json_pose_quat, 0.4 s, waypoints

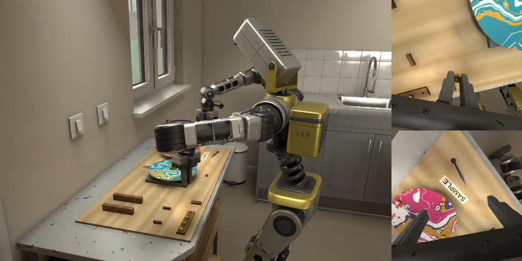R 458 -243 140, 0 0 -100, -96 28 0, 110. L 332 194 81, 0 0 -100, -29 -96 0, 12. Base. Camera -228 1180 651, 45 -84 -30, -88 -47 1
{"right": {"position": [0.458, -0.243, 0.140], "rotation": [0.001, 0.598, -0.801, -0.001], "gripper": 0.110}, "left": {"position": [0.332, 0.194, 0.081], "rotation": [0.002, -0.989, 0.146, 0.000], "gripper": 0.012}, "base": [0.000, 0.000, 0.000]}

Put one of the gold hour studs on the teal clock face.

{"left": {"position": [0.431, 0.063, 0.083], "rotation": [0.000, -0.989, 0.147, -0.002], "gripper": 0.000}}
